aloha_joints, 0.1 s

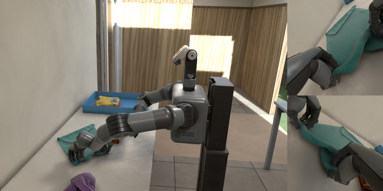R joints 53 44 -84 117 19 -92 113, 511 -61 817, 6 -2 -100, 93 -38 6, 15, tips 18 35 121, 25 64 124, 6 68 124, -14 64 121. L joints 82 52 -110 94 52 -16 49, 635 71 817, 4 -3 -100, -74 67 -5, 15, tips 18 -34 121, 25 -65 124, 6 -67 123, -14 -65 121. Torso joints 628. Base. Camera 152 1264 1605, 10 -95 -30, -99 -11 3
[1.432, 0.899, -1.914, 1.646, 0.913, -0.281, 0.863, 0.16, 0.018, -0.034, 0.121, 0.025, -0.065, 0.124, 0.006, -0.067, 0.123, -0.014, -0.065, 0.121, 0.930, 0.768, -1.461, 2.041, 0.333, -1.607, 1.965, 0.15, 0.018, 0.035, 0.121, 0.025, 0.064, 0.124, 0.006, 0.068, 0.124, -0.014, 0.064, 0.121, 0.628, 0.000, 0.000, 0.000]

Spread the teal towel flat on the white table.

[1.434, 0.893, -1.919, 1.639, 0.923, -0.280, 0.859, 0.27, 0.017, -0.025, 0.123, 0.025, -0.069, 0.125, 0.006, -0.069, 0.124, -0.014, -0.069, 0.121, 0.929, 0.766, -1.463, 2.036, 0.334, -1.603, 1.964, 0.27, 0.017, 0.025, 0.123, 0.025, 0.069, 0.124, 0.006, 0.069, 0.124, -0.015, 0.069, 0.121, 0.628, 0.000, 0.000, 0.001]
